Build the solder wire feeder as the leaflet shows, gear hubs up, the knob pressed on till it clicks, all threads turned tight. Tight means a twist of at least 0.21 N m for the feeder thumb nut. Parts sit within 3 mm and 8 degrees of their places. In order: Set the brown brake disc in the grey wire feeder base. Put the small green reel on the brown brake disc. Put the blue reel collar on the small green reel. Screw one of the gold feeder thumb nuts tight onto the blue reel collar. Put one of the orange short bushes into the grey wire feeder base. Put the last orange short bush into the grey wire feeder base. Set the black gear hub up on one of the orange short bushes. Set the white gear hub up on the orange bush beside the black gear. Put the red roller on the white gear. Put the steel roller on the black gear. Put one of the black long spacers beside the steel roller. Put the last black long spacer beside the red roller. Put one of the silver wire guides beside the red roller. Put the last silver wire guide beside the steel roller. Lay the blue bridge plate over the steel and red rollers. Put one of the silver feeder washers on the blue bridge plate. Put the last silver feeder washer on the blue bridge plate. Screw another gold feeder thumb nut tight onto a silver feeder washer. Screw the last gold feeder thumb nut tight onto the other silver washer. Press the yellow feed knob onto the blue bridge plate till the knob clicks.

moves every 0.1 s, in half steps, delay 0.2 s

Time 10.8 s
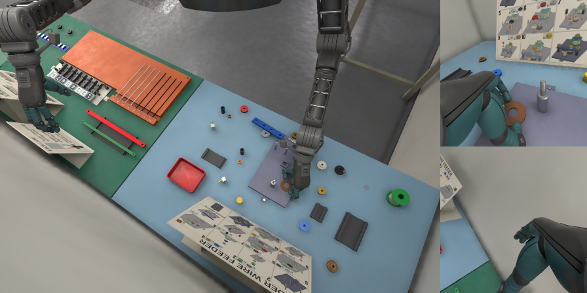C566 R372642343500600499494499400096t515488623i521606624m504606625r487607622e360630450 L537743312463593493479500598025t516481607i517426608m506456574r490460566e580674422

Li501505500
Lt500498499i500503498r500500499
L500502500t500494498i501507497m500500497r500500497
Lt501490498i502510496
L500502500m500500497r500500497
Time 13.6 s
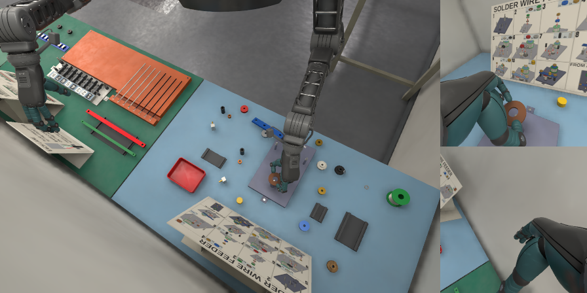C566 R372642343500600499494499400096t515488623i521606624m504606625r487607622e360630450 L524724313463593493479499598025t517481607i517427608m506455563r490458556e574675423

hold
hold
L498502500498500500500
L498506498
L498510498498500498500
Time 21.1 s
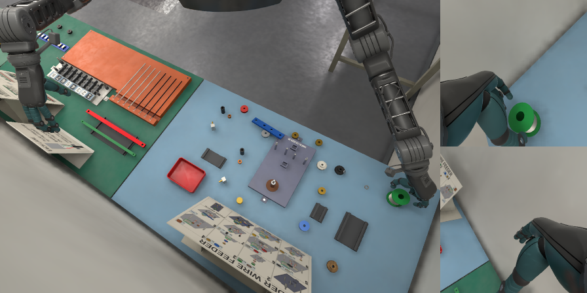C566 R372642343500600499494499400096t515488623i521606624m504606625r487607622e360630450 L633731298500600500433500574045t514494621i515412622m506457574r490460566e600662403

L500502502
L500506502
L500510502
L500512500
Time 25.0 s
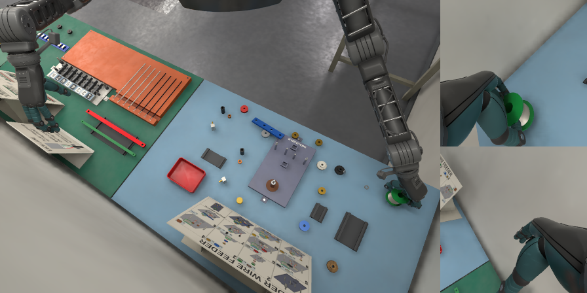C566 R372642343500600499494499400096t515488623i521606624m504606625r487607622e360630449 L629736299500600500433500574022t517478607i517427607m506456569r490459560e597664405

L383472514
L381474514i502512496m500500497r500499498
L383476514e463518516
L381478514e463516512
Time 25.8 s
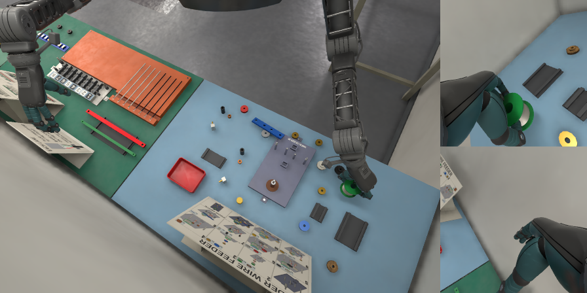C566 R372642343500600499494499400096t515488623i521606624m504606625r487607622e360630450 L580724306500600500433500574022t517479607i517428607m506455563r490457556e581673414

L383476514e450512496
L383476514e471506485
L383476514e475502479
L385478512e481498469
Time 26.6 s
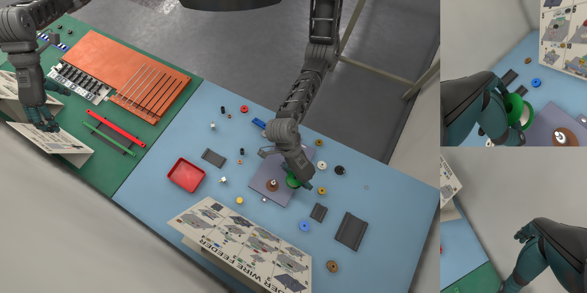C566 R372642343500600499494499400096t515488623i521606624m504606625r487607622e360630450 L536716311500600499433500574022t517479607i517428607m506455563r490457556e568674406

L464518504e495498484
Le496500496
hold
hold
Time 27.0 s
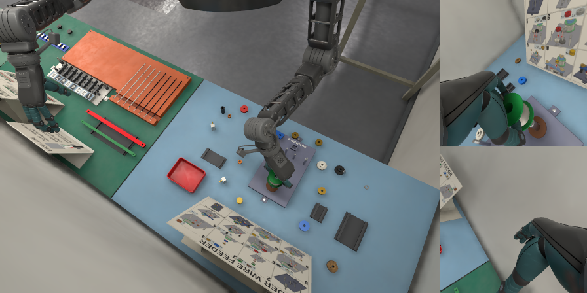C566 R372642343500600499494499400096t515488623i521606624m504606625r487607622e360630449 L525718313500600500433500574022t517479607i517428607m506455563r490457556e567674402

hold
L500500500502502498500
L498504500504500492500e503492478
L496508498507500488500e504488466
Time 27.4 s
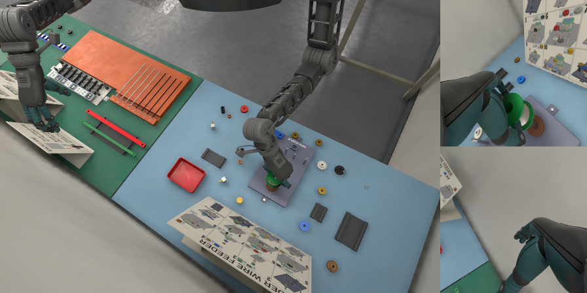C566 R372642343500600499494499400096t515488623i521606624m504606625r487607622e360630449 L525718313500600500433500574022t517479607i517428607m506455563r490457556e567674402

L498510496506500490500e503492472
L500512498
L500512502
L500510500
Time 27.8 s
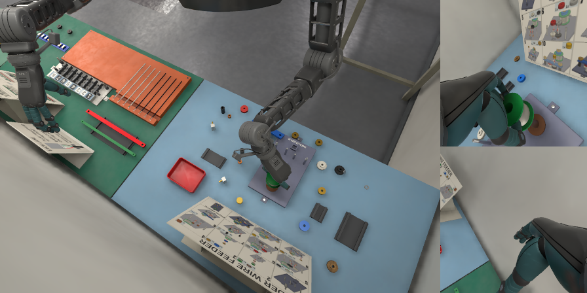C566 R372642343500600499494499400096t515488623i521606624m504606625r487607622e360630449 L525721313506600504433501574022t517479607i517428607m506455563r490457556e567672397

L500510500
L500510500
L500510500
L500510498
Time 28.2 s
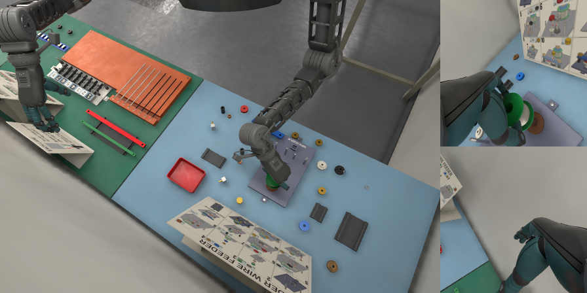C566 R372642343500600499494499400096t515488623i521606624m504606625r487607622e360630449 L525723313506600504433501574022t517479607i517428607m506455563r490457556e567673398

L500510498
L500510500
L500510500
L500512500
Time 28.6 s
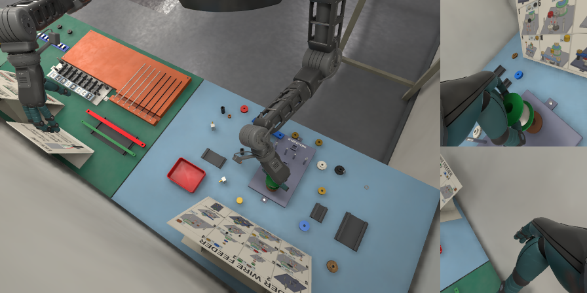C566 R372642343500600499494499400096t515488623i521606624m504606625r487607622e360630449 L525726313506600504433501574022t517479607i517428607m506455563r490457556e566673398

L500512500
L500510500
L500510500
L500510498
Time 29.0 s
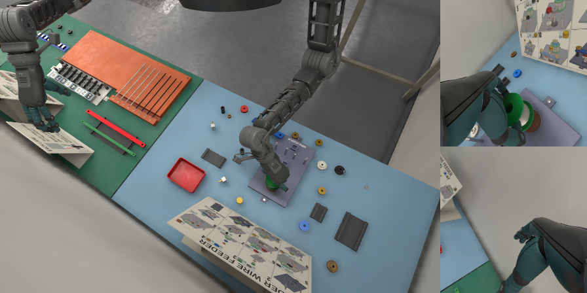C566 R372642343500600499494499400096t515488623i521606624m504606625r487607622e360630449 L525728313506600504433501574022t517479607i517428607m506455563r490457556e566673398

L500512500
L500510500
L500510500
L500510500
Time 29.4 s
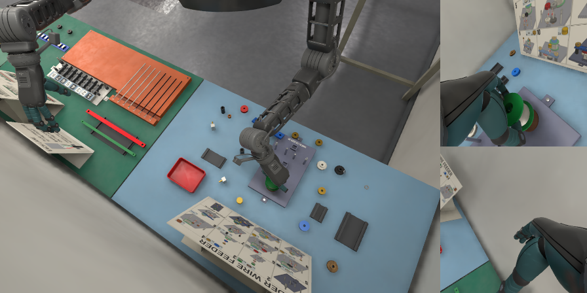C566 R372642343500600499494499400096t515488623i521606624m504606625r487607622e360630449 L525731313506600504433501574022t517479607i517428607m506455563r490457556e565673398

L500510500
L500510500
L500510498
L500512498
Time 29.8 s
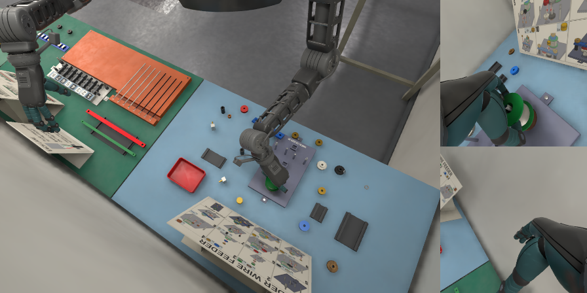C566 R372642343500600499494499400096t515488623i521606624m504606625r487607622e360630449 L525733313506600504433501574022t517479607i517428607m506455563r490457556e565673398

L500512500
L498496500
Lt499487496
hold
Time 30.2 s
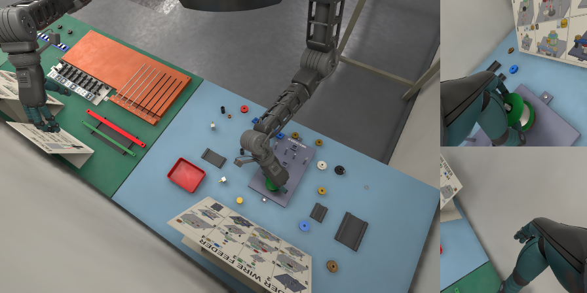C566 R372642343500600499494499400096t515488623i521606624m504606625r487607622e360630449 L525735313506600504433501574022t517479607i517428607m506455562r490457556e565673399

hold
hold
hold
hold
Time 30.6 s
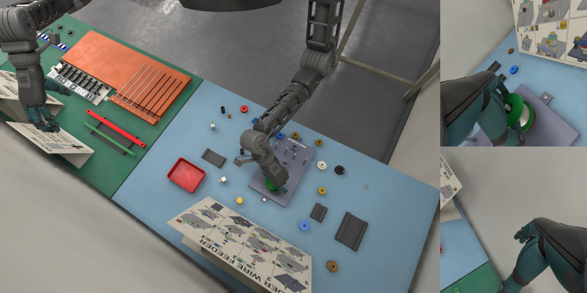C566 R372642343500600499494499400096t515488623i521606624m504606625r487607622e360630449 L525734313506600504433501574022t516479607i517428607m506455563r490457556e565673399

L498498500498500500500
hold
L498504500498500500500
L498510498
L498514500
L498496500
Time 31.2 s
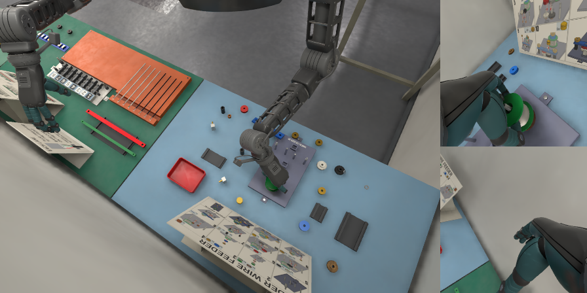C566 R372642343500600499494499400096t515488623i521606624m504606625r487607622e360630449 L525734313506600503433502574023t516479607i517428607m506455561r490457556e565673399

hold
hold
hold
hold
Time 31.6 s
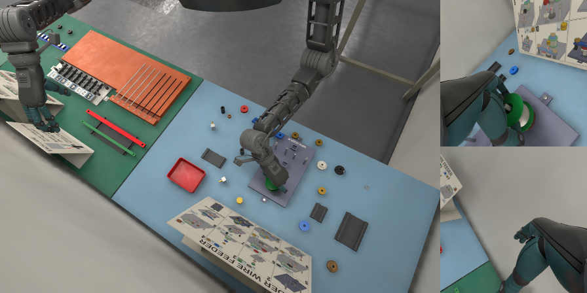C566 R372642343500600499494499400096t515488623i521606624m504606625r487607622e360630450 L525734313506600503433502574022t516479607i517428607m506455562r490457556e565673399

hold
L498498500
hold
L498500498500500498500
L498506498
L498510498
L498498500
hold
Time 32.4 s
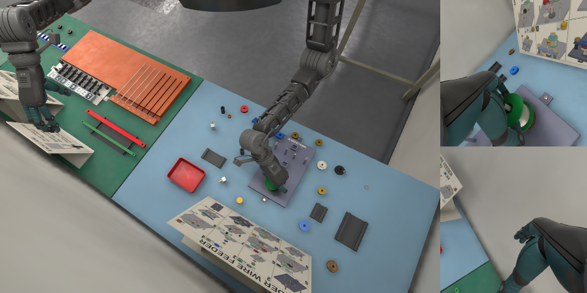C566 R372642343500600499494499400096t515488623i521606624m504606625r487607622e360630449 L525734313507600503433503574023t516479607i517428607m506455561r490457556e564673399

Lt502487496
hold
hold
hold
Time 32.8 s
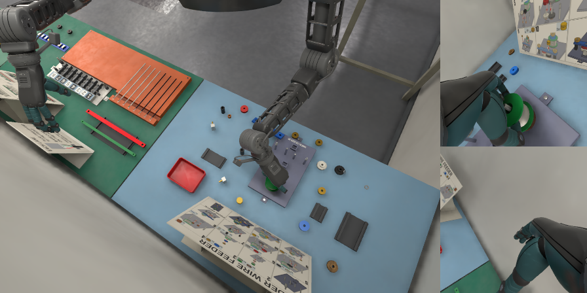C566 R372642343500600499494499400096t515488623i521606624m504606625r487607622e360630449 L525734313507600503433503574023t516479607i517428607m506455562r490457556e564673399

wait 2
L498498500502500500500
L498502500
L500506500
L500510500
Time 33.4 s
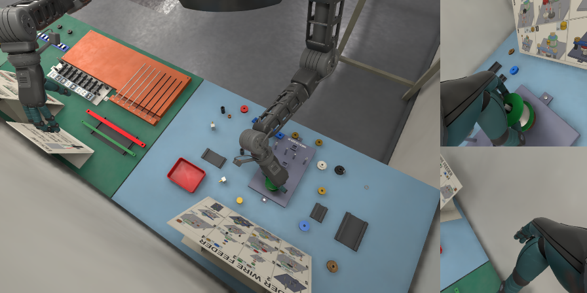C566 R372642343500600499494499400096t515488623i521606624m504606625r487607622e360630449 L525734313507600504433502574023t516479607i517428607m506455562r490457556e564673399

L498514500
L496516500
L496516498
L498512498
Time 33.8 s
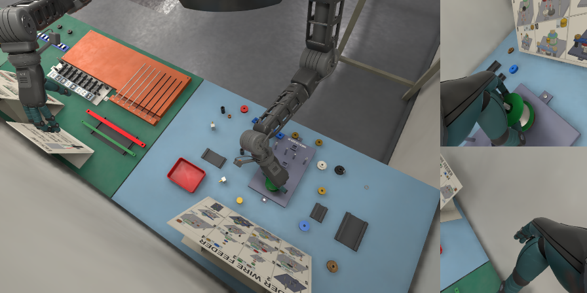C566 R372642343500600499494499400096t515488623i521606624m504606625r487607622e360630449 L525736313507600504433502574022t517479607i517428607m506455562r490457556e564673399

L498510498
hold
L498498500
hold
L498498498
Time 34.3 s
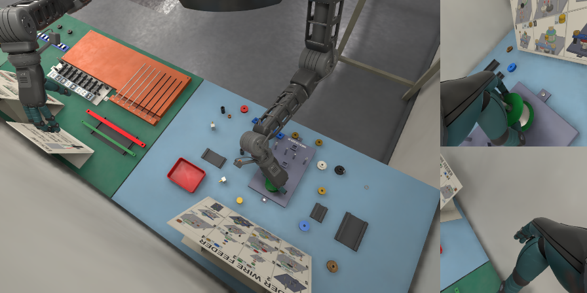C566 R372642343500600499494499400096t515488623i521606624m504606625r487607622e360630449 L525737313506600503433502574022t517479607i517428607m506455562r490457556e564673399

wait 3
Lt500491497i501508497
Lt500497499i500503499
Lt500501500i500499500
Lt498504500i500497500
Lt499505501i500495500
Lt499513511i499487513m500500502r500502504
Lt499513513i498487514m500501509r500503507
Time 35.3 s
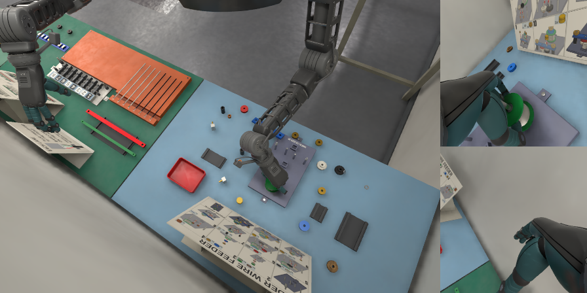C566 R372642343500600499494499400096t515488623i521606624m504606625r487607622e360630449 L525737313507600504433502574026t516482607i517426608m506455562r490457556e564673399

Lt499508509i499493508m500501508r500503507
Lt498502502i500499501m500500511r500501505
L498498498t499499500m500499511r500500503
L498478498t501499500m500499509r500500502
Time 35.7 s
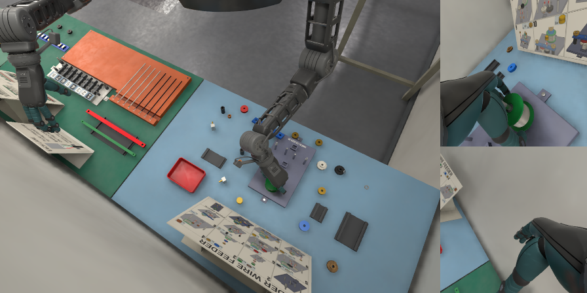C566 R372642343500600499494499400096t515488623i521606624m504606625r487607622e360630449 L525737313507600503433502574045t515494620i515413620m506457569r490460563e564673399

L500454498m500499505
L504426492498502504500t501500500m500499502
L513412483496502506500m501500500
L530426459494502508500m500501496
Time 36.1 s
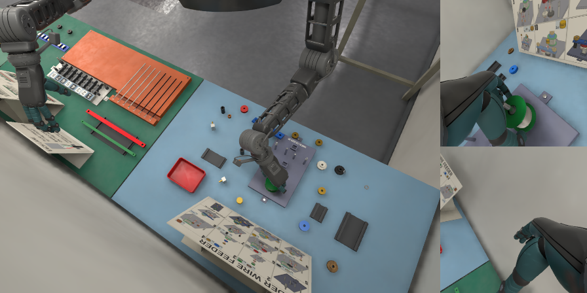C566 R372642343500600499494499400096t515488623i521606624m504606625r487607622e360630449 L525731313506600503433502575044t515493620i515413620m506456580r490460566e565673399

L545452436494504510500m500501495
L556484419491504512500m500501496e532482468
L560508415491504512500
L560528417491504512500m500500499
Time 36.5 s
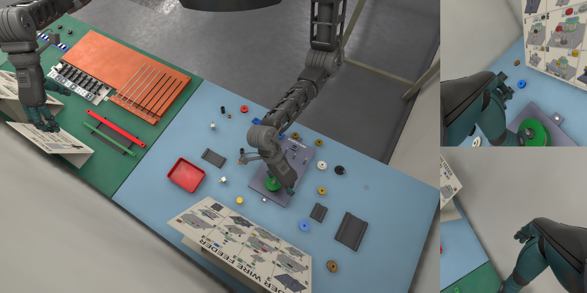C566 R372642343500600499494499400096t515488623i521606624m504606625r487607622e360630449 L531718303500600499435501576044t515493619i515413620m506456576r490460566e571671395

L556538419491506512500
L552548424489504511500
L547554432490504510500
L537558448492504510500
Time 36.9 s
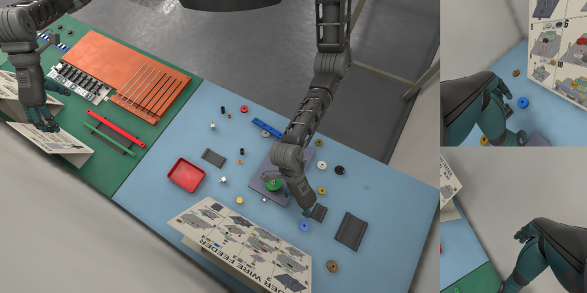C566 R372642343500600499494499400096t515488623i521606624m504606625r487607622e360630450 L542724286492599493438500578044t515493619i515413620m506456575r490460566e573668389

L528558463494504508500
L515552481496502508500
L506540492496502506500
L502524498
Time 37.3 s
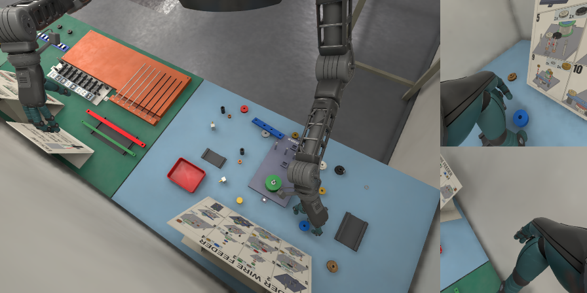C566 R372642343500600499494499400096t515488623i521606624m504606625r487607622e360630450 L549737276485598489439500580044t515493619i515413620m506456575r490460566e572666384

L502510500498500500500
hold
hold
hold
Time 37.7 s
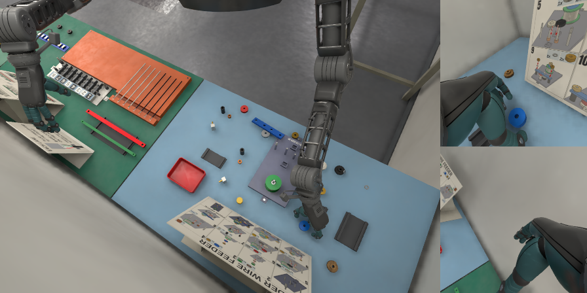C566 R372642343500600499494499400096t515488623i521606624m504606625r487607622e360630449 L549739275484598487440500580044t515493619i515413620m506456575r490460566e571666384

L500502500t500496493i501510487
L500506500t500495492
L500508500t500496492i500503492
Lt501495493i500501498
Lt501496496i500499500
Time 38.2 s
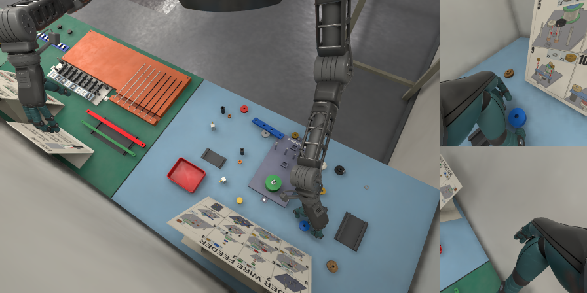C566 R372642343500600499494499400096t515488623i521606624m504606625r487607622e360630449 L549740276484598487440500580034t515489613i516423608m506456575r490460566e571666384

Lt500497501i501504498m500500499
Lt500498498i500501499m500500499
Lt500496498i500503499
L500502500t500499498i499499501m500500501
L500506500
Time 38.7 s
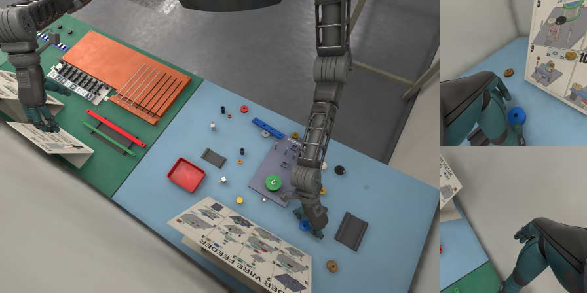C566 R372642343500600499494499400096t515488623i521606624m504606625r487607622e360630449 L549741276484598487440500580027t516482607i516424607m506456574r490460566e571666384

L500510500i500499500
L500512500
L500514500
L500512500
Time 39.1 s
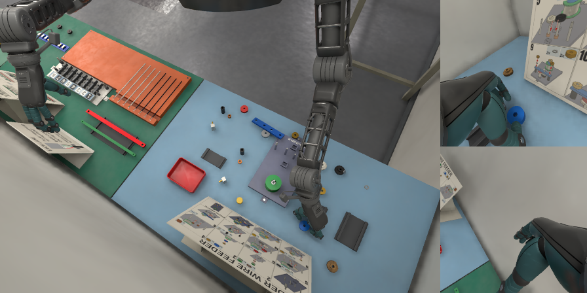C566 R372642343500600499494499400096t515488623i521606624m504606625r487607622e360630450 L549743276484598487440500580028t516483607i516423607m506456575r490460566e570666383

L500512500
L500512500
L500512500
L500512500
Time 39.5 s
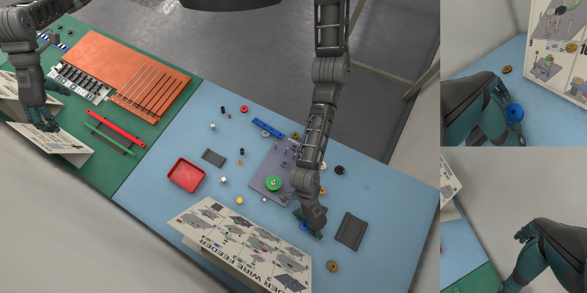C566 R372642343500600499494499400096t515488623i521606624m504606625r487607622e360630449 L549745276484598487440500580028t516483607i516423607m506456575r490460566e569665383

L500512500
L500512500
L500512500
L500500500
